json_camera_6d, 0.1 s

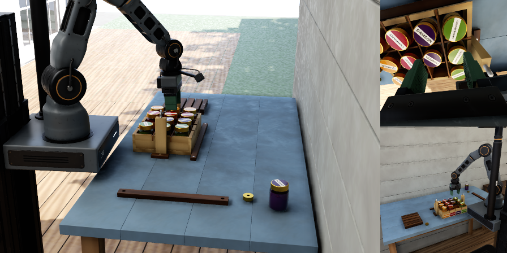R -58 -79 1761, 6 94 34, -15 34 -93, 63. Base. Camera 1492, 1 -94 -34
{"arm": {"position": [-0.058, -0.079, 1.761], "rotation": [0.988, -0.003, -0.156, -0.145, 0.344, -0.928], "gripper": 0.063}, "base": [0.000, 0.000, 0.000]}

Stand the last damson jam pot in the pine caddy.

{"arm": {"position": [-0.025, -0.065, 1.716], "rotation": [0.985, -0.037, -0.167, -0.145, 0.341, -0.929], "gripper": 0.063}, "base": [0.000, 0.000, 0.000]}
